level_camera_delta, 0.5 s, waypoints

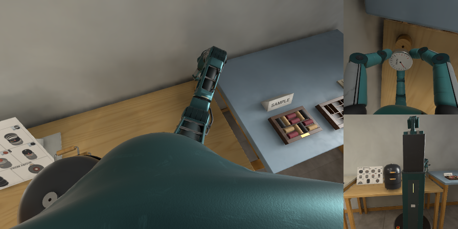R 164 655 555, -1 99 11, -1 11 -99, 40, tips 0 -28 151, 24 14 151, -25 15 151. Base. Camera 776, 0 89 45, 100 0 0

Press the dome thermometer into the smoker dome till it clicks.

R500484500500500500485t500532482i462478472m540478472 B500500501
